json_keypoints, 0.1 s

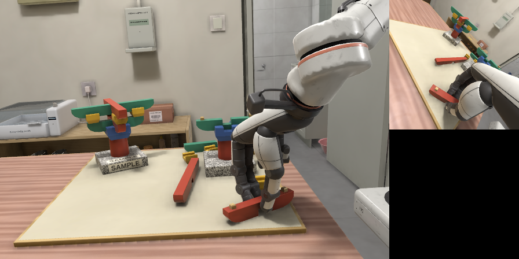R 508 198 41, 0 0 -100, 44 -90 0, 17, tips 21 44 177, 34 82 178, 9 83 179, -14 57 94, -30 55 85. Base. Camera 611 768 324, 1 -97 -25, -100 1 -6
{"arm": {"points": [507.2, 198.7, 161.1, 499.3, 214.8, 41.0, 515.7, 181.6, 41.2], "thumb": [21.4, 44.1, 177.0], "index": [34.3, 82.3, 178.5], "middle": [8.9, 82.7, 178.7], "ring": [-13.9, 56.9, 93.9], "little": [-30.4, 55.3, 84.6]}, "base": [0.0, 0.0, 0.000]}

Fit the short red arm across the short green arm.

{"arm": {"points": [507.2, 198.6, 160.8, 503.1, 207.2, 40.7, 512.0, 189.2, 40.8], "thumb": [22.9, 62.7, 171.4], "index": [32.2, 77.5, 175.9], "middle": [8.8, 78.0, 175.1], "ring": [-13.9, 56.9, 90.0], "little": [-29.5, 56.3, 80.6]}, "base": [-0.1, 0.0, 0.000]}
